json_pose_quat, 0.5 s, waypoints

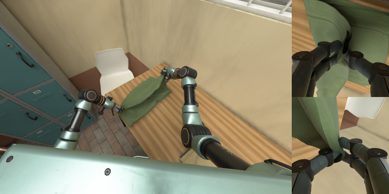R 716 -65 197, 64 46 -62, 24 64 73, 0, tips 0 -8 145, 12 5 148, -12 4 147. L 444 212 102, 18 -53 -83, 62 71 -32, 0, tips 0 10 146, 12 -5 147, -12 -5 147. Base. Camera 125 8 740, 56 6 -83, 10 -99 0
{"right": {"position": [0.716, -0.065, 0.197], "rotation": [0.270, 0.249, 0.864, 0.344], "gripper": 0.000, "thumb": [0.000, -0.008, 0.145], "index": [0.012, 0.005, 0.148], "middle": [-0.012, 0.004, 0.147]}, "left": {"position": [0.444, 0.212, 0.102], "rotation": [0.174, 0.297, 0.909, -0.234], "gripper": 0.000, "thumb": [0.000, 0.010, 0.146], "index": [0.012, -0.005, 0.147], "middle": [-0.012, -0.005, 0.147]}, "base": [0.000, 0.000, 0.000]}

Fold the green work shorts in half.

{"right": {"position": [0.706, -0.074, 0.197], "rotation": [0.271, 0.249, 0.864, 0.345], "thumb": [0.000, 0.016, 0.132], "index": [0.012, -0.016, 0.137], "middle": [-0.012, -0.015, 0.136]}, "left": {"position": [0.434, 0.202, 0.102], "rotation": [0.175, 0.297, 0.909, -0.234], "thumb": [0.000, -0.002, 0.140], "index": [0.012, 0.004, 0.143], "middle": [-0.012, 0.005, 0.143]}, "base": [0.008, 0.007, 0.000]}
